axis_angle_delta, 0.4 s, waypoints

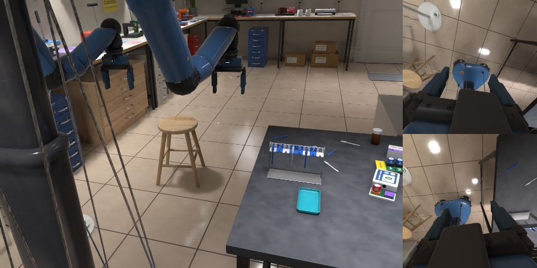R 517 -350 211, 0 0 -100, 0 -100 0, 94. L 524 96 211, 0 0 -100, 0 -100 0, 94. Base. Camera -657 -533 581, 88 22 -42, 23 -97 -4

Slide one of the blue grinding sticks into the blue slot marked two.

right position: -0.1 0.0 0.1; rotation: -0.04 -1.00 -0.01 0.1
left position: -0.1 0.0 0.1; rotation: -0.06 -1.00 -0.01 0.1
base: 2.3 0.5 0.0
